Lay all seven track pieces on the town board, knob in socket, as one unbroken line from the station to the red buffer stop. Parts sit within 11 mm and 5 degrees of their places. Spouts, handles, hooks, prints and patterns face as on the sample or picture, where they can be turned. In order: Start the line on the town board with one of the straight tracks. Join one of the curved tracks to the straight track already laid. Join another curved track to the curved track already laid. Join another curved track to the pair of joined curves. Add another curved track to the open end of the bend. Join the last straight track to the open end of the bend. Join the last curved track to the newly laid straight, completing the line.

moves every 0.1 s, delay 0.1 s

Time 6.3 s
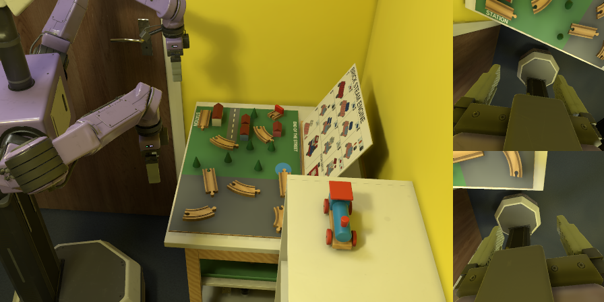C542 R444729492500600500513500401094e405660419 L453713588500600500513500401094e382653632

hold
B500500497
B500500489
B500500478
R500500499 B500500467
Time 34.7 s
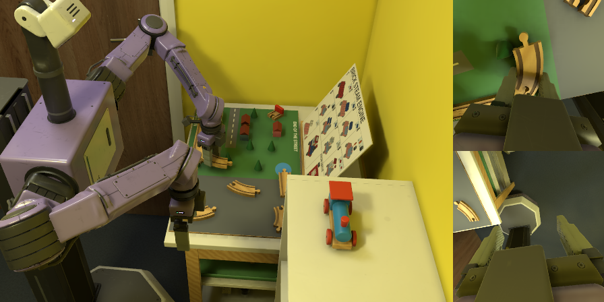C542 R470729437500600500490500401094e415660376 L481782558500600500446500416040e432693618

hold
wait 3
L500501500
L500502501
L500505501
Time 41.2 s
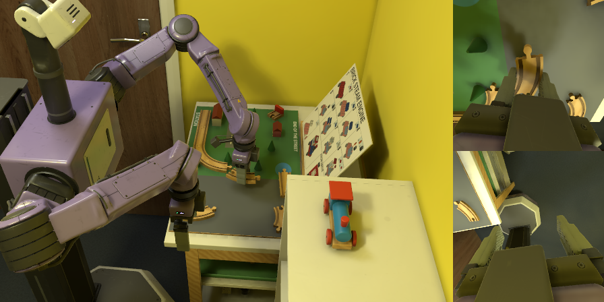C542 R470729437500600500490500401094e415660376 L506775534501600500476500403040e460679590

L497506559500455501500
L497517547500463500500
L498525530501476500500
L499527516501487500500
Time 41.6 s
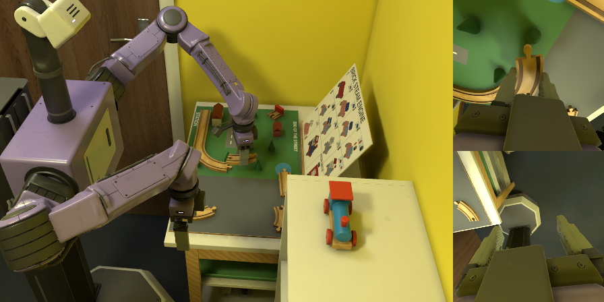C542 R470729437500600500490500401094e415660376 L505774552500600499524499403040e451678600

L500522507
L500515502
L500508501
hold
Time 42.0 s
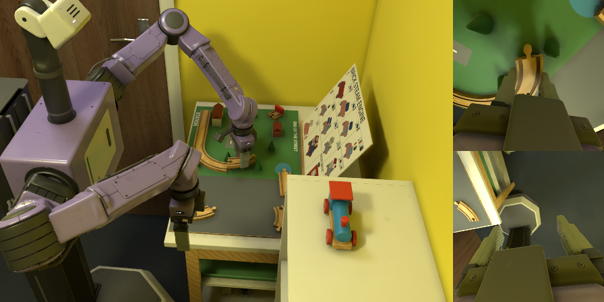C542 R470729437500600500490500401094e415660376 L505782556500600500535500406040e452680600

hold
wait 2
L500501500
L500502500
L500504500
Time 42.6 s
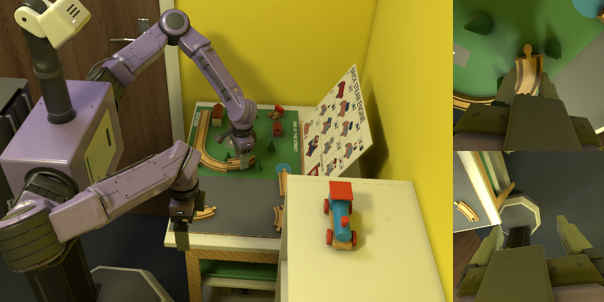C542 R470729437500600500490500401094e415660376 L505783556500600500535500406040e452680600

L500506500
L500507500
L500508500e502506501
L499508500
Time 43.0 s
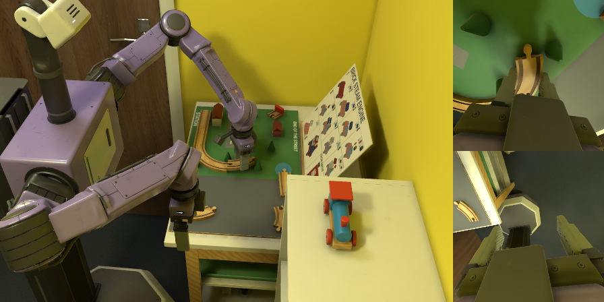C542 R470729437500600500490500401094e415660376 L505784556500600500535500406040e453681600

L499507500
L499505499
hold
hold
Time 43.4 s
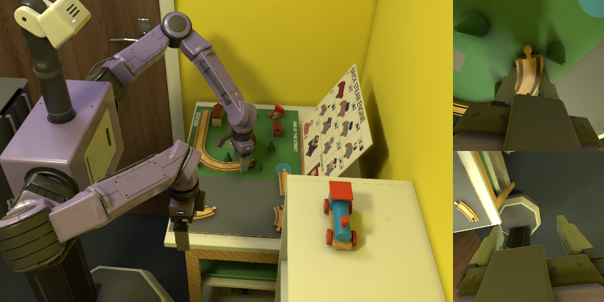C542 R470729437500600500490500401094e415660376 L505787556500600500535500406040e453683600

hold
hold
L500500500500500500510
L500500500500500500509
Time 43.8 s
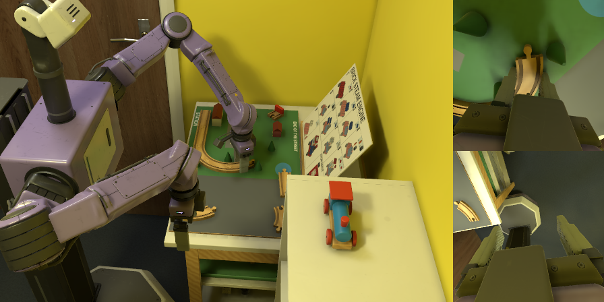C542 R470729437500600500490500401094e415660376 L505787556500600500535500406042e454683600

hold
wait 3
L500496500
L500490500
L498478497
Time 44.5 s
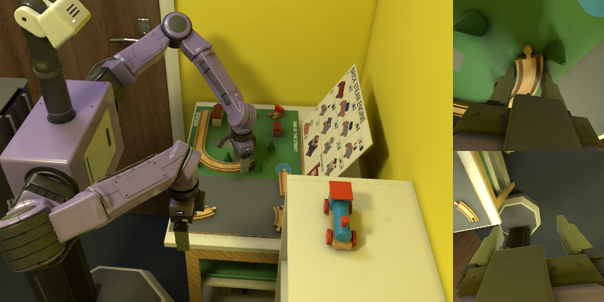C542 R470729437500600500490500401094e415660376 L505787556500600500535500406049e454682600

L495468493
L488462482500501500500e489482502
L480463469500502500511e492481498
L471473456500504500500
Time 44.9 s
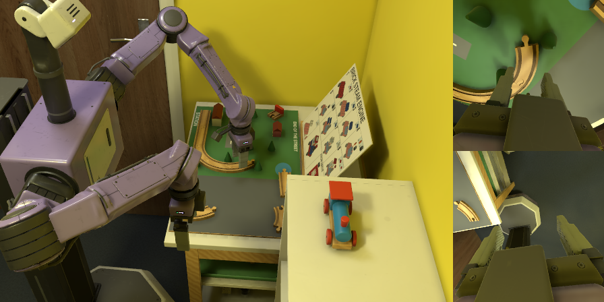C542 R470729437500600500490500401094e415660376 L503777553500600500534500406054e451678601

L466483446500505500500
L461493440500507501500e515481471
L459497437500507501500e519483465
L458500436500508501500e521486461
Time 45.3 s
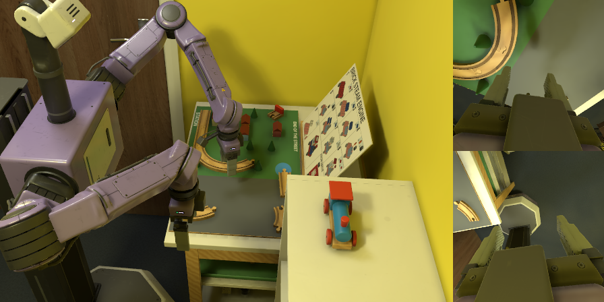C542 R470729437500600500490500401094e415660376 L493772536500600500529500404060e452672596

L458502436499508500500e522487455
L459504436499507500500e522489451
L460506438499506500500e520491447
L464507445499505501500e518495450
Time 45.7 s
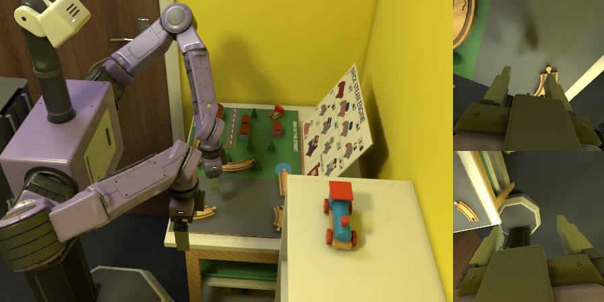C542 R470729437500600500490500401094e415660376 L480772516501600501521501402060e459667582

L470507455e513497456
L480506469e509500470
L488504482499501500500e505501482
L495502491
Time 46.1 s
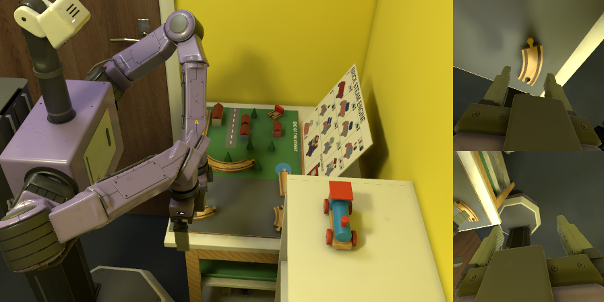C542 R470729437500600500490500401094e415660376 L471774502500600501518501402060e464666567

hold
hold
hold
hold
L500505500
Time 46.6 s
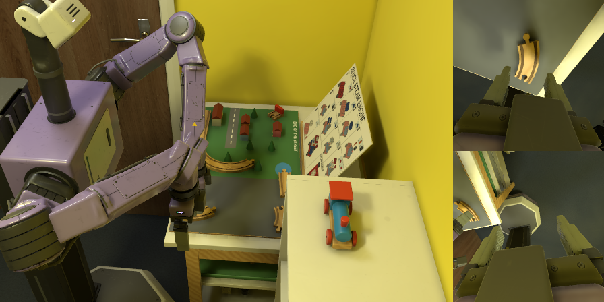C542 R470729437500600500490500401094e415660376 L470775501500600500517500402060e464666565

L500511500
L500520500
L500527500e510515490
L500528501
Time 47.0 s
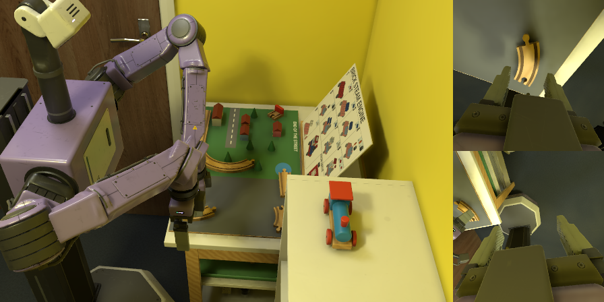C542 R470729437500600500490500401094e415660376 L470778501500600500517500401060e465667564

L499525500
L500518500
L500512500
hold
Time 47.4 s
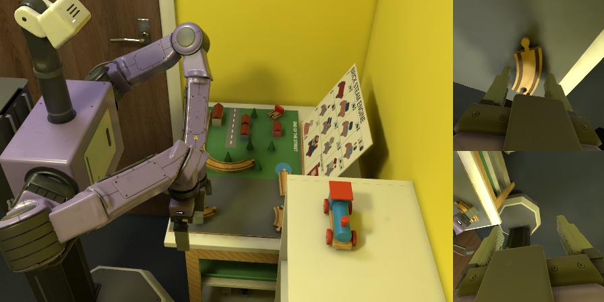C542 R470729437500600500490500401094e415660376 L470786501500600500517500402060e468671561

hold
hold
L500500500500500500468
hold
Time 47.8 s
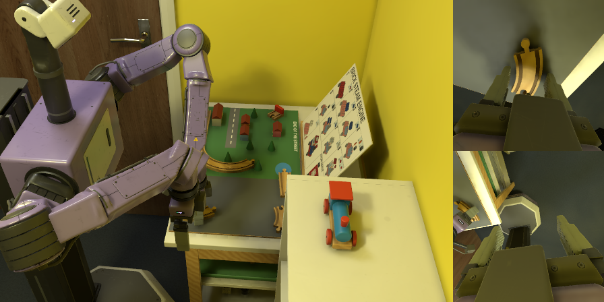C542 R470729437500600500490500401094e415660376 L470787501500600500517500402060e469672560

hold
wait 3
L500496500
L500491501
L501479502
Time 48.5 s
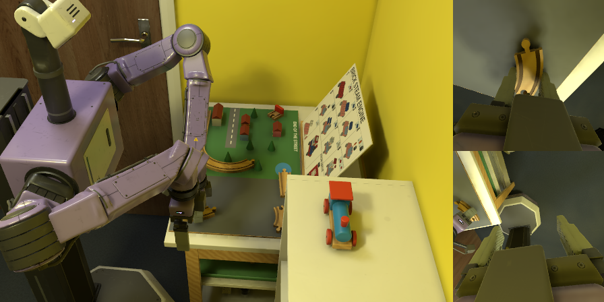C542 R470729437500600500490500401094e415660376 L470787501500600500517500402040e469672560

L504469506500499500500e489485520
L512462516500497500500e484484532
L521463528500494500500e481486542
L530472542500489500500e479491547
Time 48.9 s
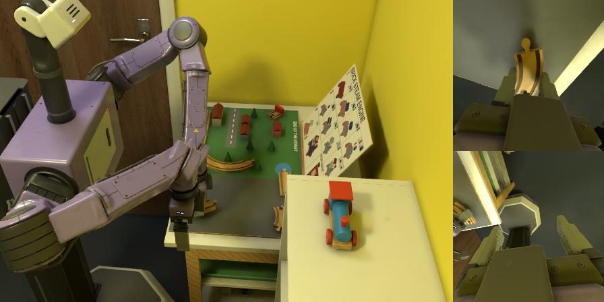C542 R470729437500600500490500401094e415660376 L472779503500600500518500402040e466668565

L537483551500484500500e480499548
L541493557500479500500e481504545
L543498560501475501500e482506541
L544500561501472500500e483507535
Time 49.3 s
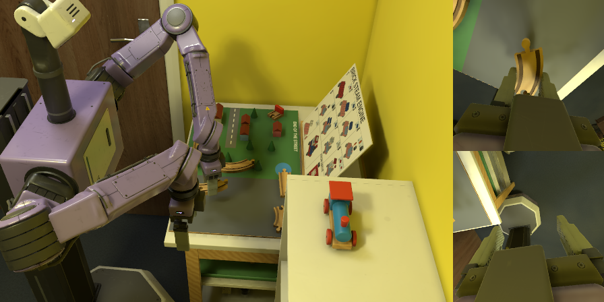C542 R470729437500600500490500401094e415660375 L482772517500600499532499405040e459666580

L544500561501470500500e485508530
L545500561501469500500e486508526
L545500561501469500500e489509522
L545500561500471500500
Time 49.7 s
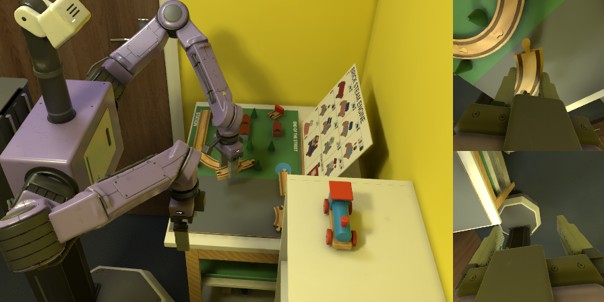C542 R470729437500600500490500401094e415660375 L496772536500600500560500420040e454669591

L544500561500473500500
L542503559501478500500
L540506556501482499500e502515508
L533514546501487499500e505517505
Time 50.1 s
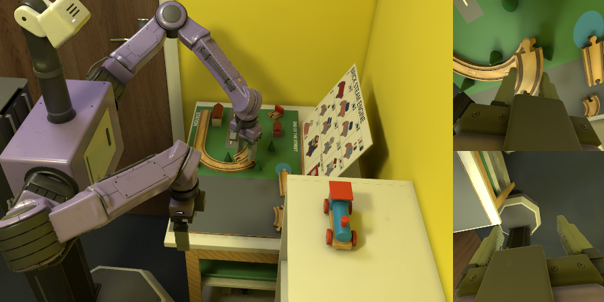C542 R470729437500600500490500401094e415660375 L510772555499600499581500441040e452672596

L525521535e508520503
L515525521500495499500
L508525510
L503520503
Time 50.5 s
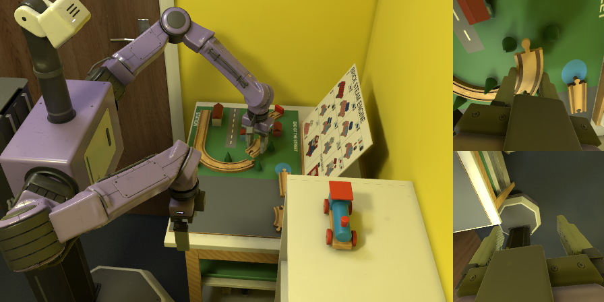C542 R470729437500600500490500401094e415660375 L519777567500600500587500451040e454678597

L501513501
L500507500
L500503500
hold
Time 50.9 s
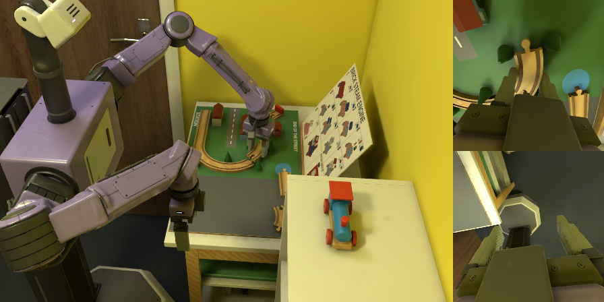C542 R470729437500600500490500401094e415660376 L519782568500600500588500452040e456680597

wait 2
L500501500
L500502500501500501500
L500504500
L500505499
